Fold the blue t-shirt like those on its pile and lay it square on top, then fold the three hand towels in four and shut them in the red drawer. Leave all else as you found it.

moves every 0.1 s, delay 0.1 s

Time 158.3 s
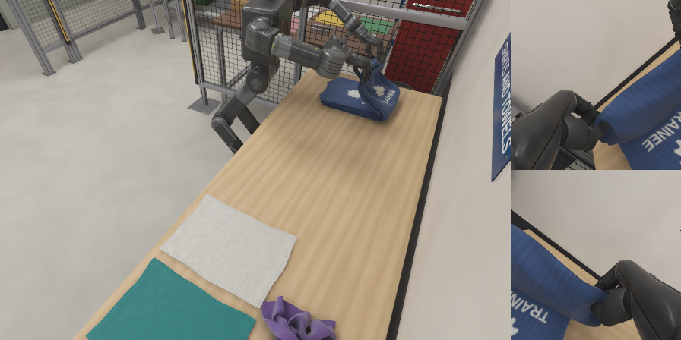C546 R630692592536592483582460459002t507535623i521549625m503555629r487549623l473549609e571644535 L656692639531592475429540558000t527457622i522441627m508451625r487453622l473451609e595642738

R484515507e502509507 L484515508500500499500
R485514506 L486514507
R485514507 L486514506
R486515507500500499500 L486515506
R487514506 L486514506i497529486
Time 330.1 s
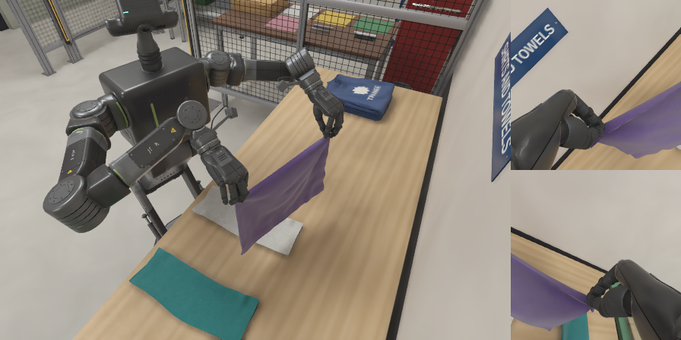C546 R490649378515598485568479430000t515542625i521548625m508551625r488547621l473549609e406628354 L553649440515598485431521570000t514457624i521452625m504445628r488453621l473451610e540647531

B444543552
B447541550
B449539548
B454535543
B459532538
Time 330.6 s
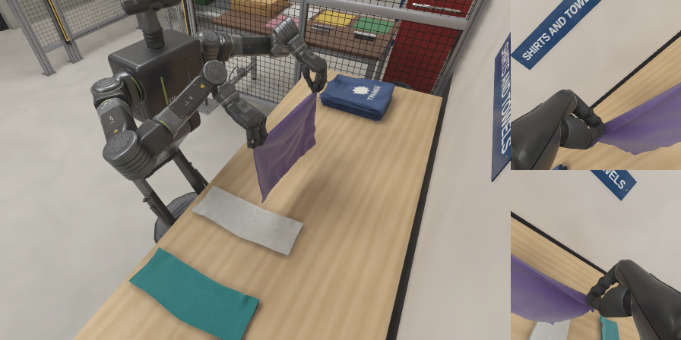C546 R501649430517598487580479444000t516542625i521548625m508551625r488547621l473549609e423628390 L551649502517598488419521555000t514457624i521452625m504444628r488453621l473451610e521647589

B465528534
B471523528
B478517521
B485512513
B494506506
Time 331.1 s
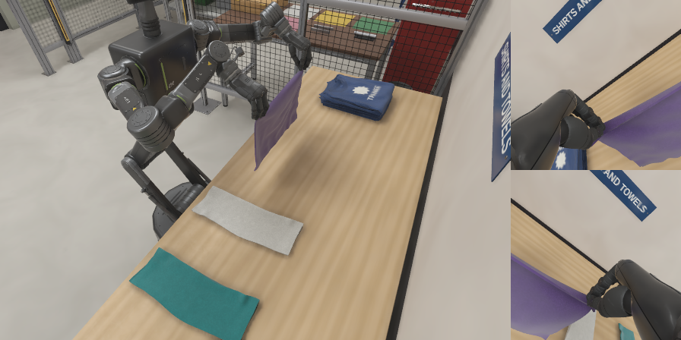C546 R502649462519598489586479454000t516542625i521548625m508551625r488547621l473549609e429628413 L543649540519598490414521546000t514457624i521452625m504444628r488453621l473451610e504647622

hold
hold
hold
L499499502
hold
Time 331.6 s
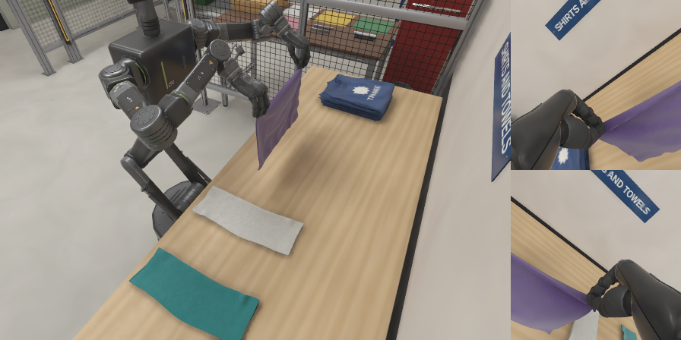C546 R503649463519598490587479455000t516542625i521548625m508551625r488547621l473549609e430628415 L543649542519598491413521545000t514457624i521452625m504444628r488453621l473451610e502647625

hold
hold
hold
hold
hold
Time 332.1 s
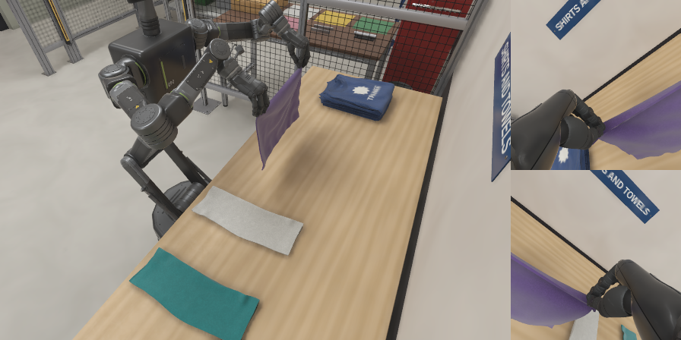C546 R502649464519598490587479455000t516542625i521548625m508551625r488547621l473549609e430628416 L543649543519598491413521545000t514457624i521452625m504444628r488453621l473451610e502647625

hold
hold
hold
hold
hold
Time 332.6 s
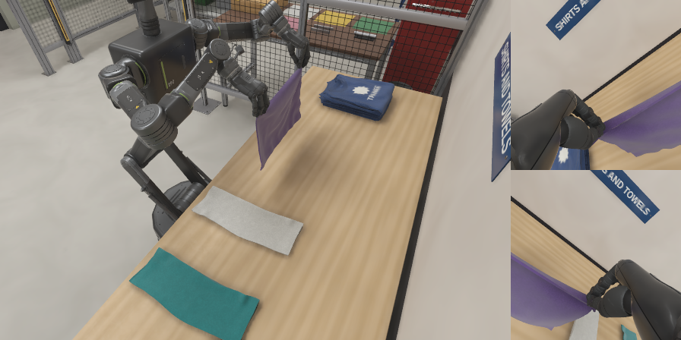C546 R502649464519598490587479455000t516542625i521548625m508551625r488547621l473549609e430628416 L543649543519598491413521545000t514457624i521452625m504444628r488453621l473451610e502647625

hold
hold
hold
hold
hold
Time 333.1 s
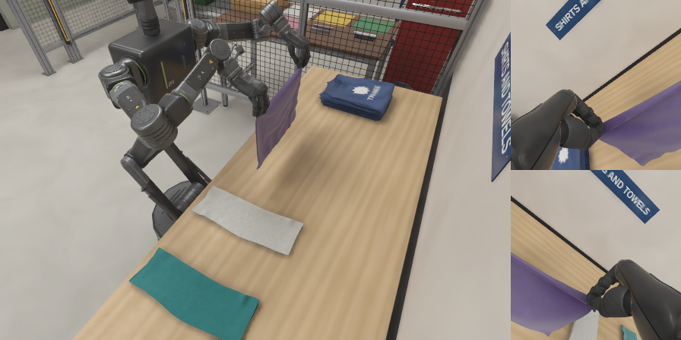C546 R502649464519598490587479455000t516542625i521548625m508551625r488547621l473549609e430628416 L543649543519598491413521545000t514457624i521452625m504444628r488453621l473451610e502647625

hold
hold
hold
hold
hold
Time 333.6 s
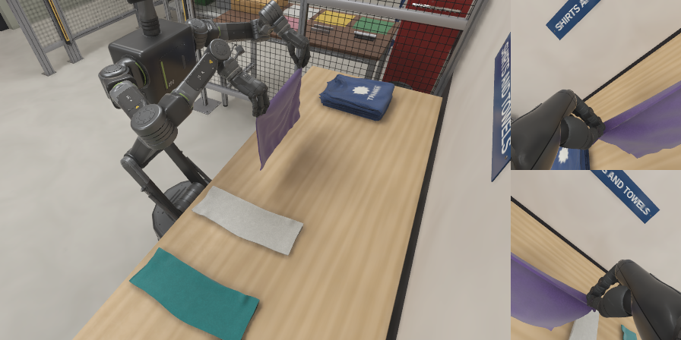C546 R502649464519598490587479455000t516542625i521548625m508551625r488547621l473549609e430628416 L543649543519598491413521545000t514457624i521452625m504444628r488453621l473451610e502647625

hold
hold
hold
hold
hold
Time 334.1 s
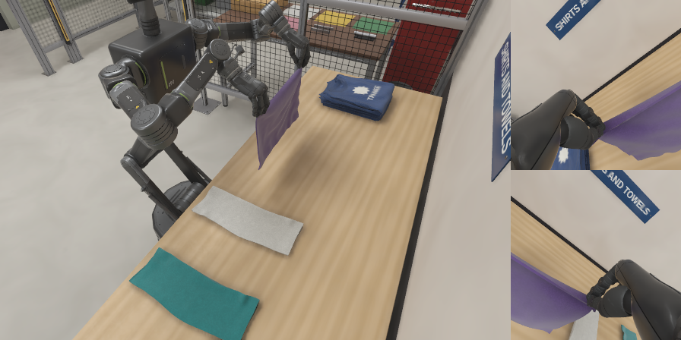C546 R502649464519598490587479455000t516542625i521548625m508551625r488547621l473549609e430628416 L543649543519598491413521545000t514457624i521452625m504444628r488453621l473451610e502647625

hold
hold
hold
hold
hold
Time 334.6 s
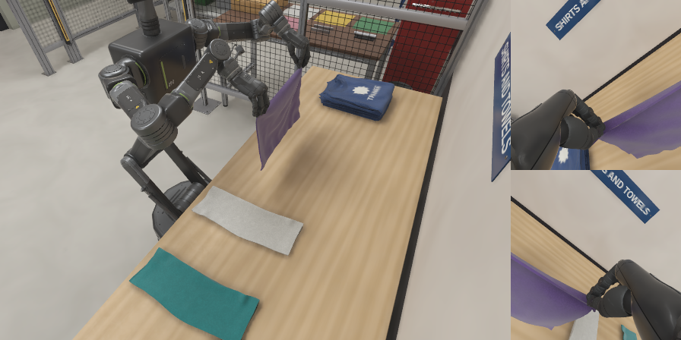C546 R502649464519598490587479455000t516542625i521548625m508551625r488547621l473549609e430628416 L543649543519598491413521545000t514457624i521452625m504444628r488453621l473451610e502647625

hold
hold
hold
hold
hold
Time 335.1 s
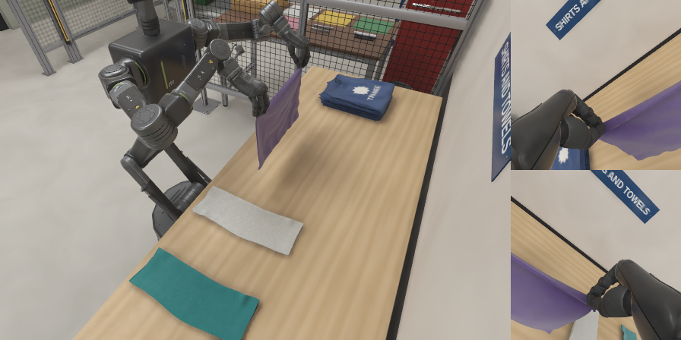C546 R502649464519598490587479455000t516542625i521548625m508551625r488547621l473549609e430628416 L543649543519598491413521545000t514457624i521452625m504444628r488453621l473451610e502647625

hold
hold
hold
hold
hold
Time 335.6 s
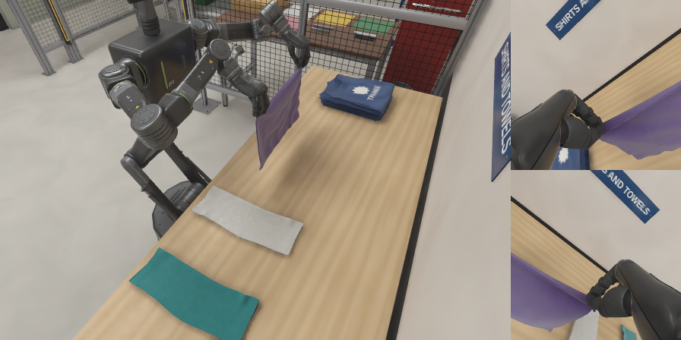C546 R502649464519598490587479455000t516542625i521548625m508551625r488547621l473549609e430628416 L543649543519598491413521545000t514457624i521452625m504444628r488453621l473451610e502647625

hold
R497499500 L497499500
R490501503500500501500 L491501503501500501500
R482503507501500502500 L484503506
R477505509 L480504508501501502500
R477507509501501502500e496495497 L479506508501501502500
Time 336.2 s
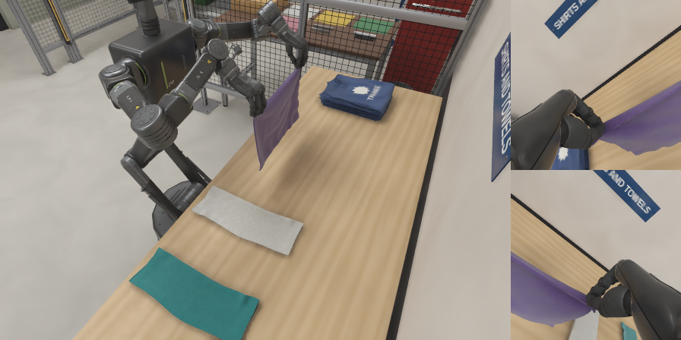C546 R499650466517598491587480455000t516542625i521548625m508551625r488547621l473549609e430629415 L540650544518598491413520545000t514457624i521452625m504444628r488453621l473451610e501647627

R478509508501501502500e494490496 L480509506501501502500
R479511506502501502500e492488496 L481511505501501503500
R479513505502501503500e492489496 L481513505502501503500
R479514505502500503500e492488497 L480513505502501503500
R479518504502500504500e492490497 L479517504502500504500
